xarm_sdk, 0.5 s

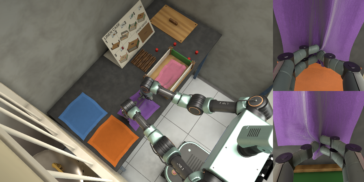R 629 -99 854, 2 0 -100, 100 0 2, 1, tips 0 -8 142, 12 10 145, -12 10 145. L 633 81 855, 2 0 -100, -100 0 -2, 0, tips 0 6 142, 12 -7 145, -12 -8 145. Base. Camera 304 367 2368, 25 -28 -93, -79 -62 -2
right.set_servo_cartesian([628.5, -99.2, 854.2, 179.1, 0.0, 89.8])
right.set_gripper_position(4)
right.move_thumb(0.0, -7.6, 142.4)
right.move_index(11.5, 10.1, 144.7)
right.move_middle(-11.5, 10.1, 145.1)
left.set_servo_cartesian([632.9, 80.8, 854.8, -178.9, -0.1, -90.0])
left.set_gripper_position(0)
left.move_thumb(0.0, 5.6, 141.9)
left.move_index(11.5, -6.8, 144.5)
left.move_middle(-11.5, -8.1, 144.8)
base.move(0.0, 0.0, 0.0)

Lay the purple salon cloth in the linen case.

right.set_servo_cartesian([628.3, -98.6, 906.3, 179.2, 0.1, 89.8])
right.set_gripper_position(0)
right.move_thumb(0.0, 10.0, 132.2)
right.move_index(11.5, -5.9, 137.5)
right.move_middle(-11.5, -5.3, 138.0)
left.set_servo_cartesian([632.6, 81.0, 906.2, -178.9, -0.1, -90.0])
left.move_thumb(0.0, -11.9, 131.9)
left.move_index(11.5, 8.4, 137.6)
left.move_middle(-11.5, 8.3, 137.0)
base.move(0.1, 0.0, 0.0)
